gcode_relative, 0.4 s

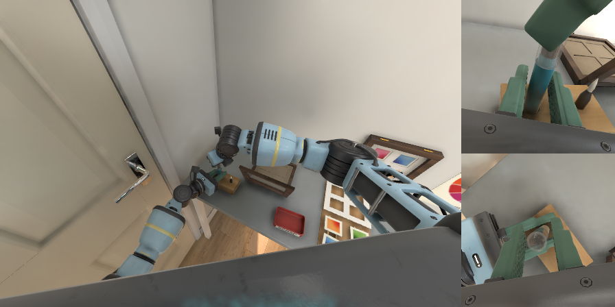R 556 -19 135, 38 20 -90, 47 -88 0, 29. L 560 -32 66, 61 -77 -18, -79 -62 2, 24. Base. Head -8 45. Camera 115 -11 630, 70 -10 -71, -14 -99 0

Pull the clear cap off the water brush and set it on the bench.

T1 G91 G1 X0.1 Y0.5 Z2.9 A0.0 B0.0 C0.0 S0.0
T2 G91 G1 X0.0 Y0.0 Z0.0 A0.0 B0.0 C0.0 S8.4
